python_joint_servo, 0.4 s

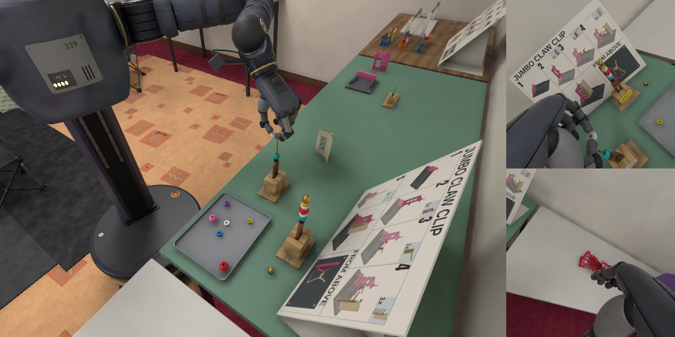R joints 114 67 -76 114 -94 94 -133, 477 -294 385, 0 0 -100, 100 0 0, 96, tips 15 -12 123, 21 106 124, 4 106 125, -13 107 122, -28 104 102. L joints 100 66 -95 113 66 -67 56, 553 293 204, 1 -3 -100, -100 -5 -1, 3, tips 17 -33 106, 18 -58 109, 7 -45 63, -10 -42 56, -22 -41 51. Torso joints 635. Base. Camera 903 -51 584, -56 44 -70, 63 77 -1
right.servo_j([1.998, 1.162, -1.331, 1.988, -1.633, 1.641, -2.328])
right.gripper.move(0.096)
right.move_thumb(0.015, -0.012, 0.123)
right.move_index(0.021, 0.106, 0.124)
right.move_middle(0.004, 0.106, 0.125)
right.move_ring(-0.013, 0.107, 0.122)
right.move_little(-0.028, 0.104, 0.102)
left.servo_j([1.747, 1.158, -1.666, 1.971, 1.157, -1.172, 0.973])
left.gripper.move(0.003)
left.move_thumb(0.017, -0.033, 0.106)
left.move_index(0.018, -0.058, 0.109)
left.move_middle(0.007, -0.045, 0.063)
left.move_ring(-0.010, -0.042, 0.056)
left.move_little(-0.022, -0.041, 0.051)
torso.move(0.635)
base.move(0.000, 0.000, 0.000)

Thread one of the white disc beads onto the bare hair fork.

right.servo_j([1.998, 1.162, -1.331, 1.989, -1.633, 1.642, -2.327])
left.servo_j([1.743, 1.203, -1.661, 1.971, 1.175, -1.167, 0.931])
left.gripper.move(0.000)
left.move_thumb(0.017, -0.037, 0.104)
left.move_index(0.019, -0.053, 0.106)
left.move_ring(-0.011, -0.041, 0.057)
left.move_little(-0.021, -0.041, 0.051)
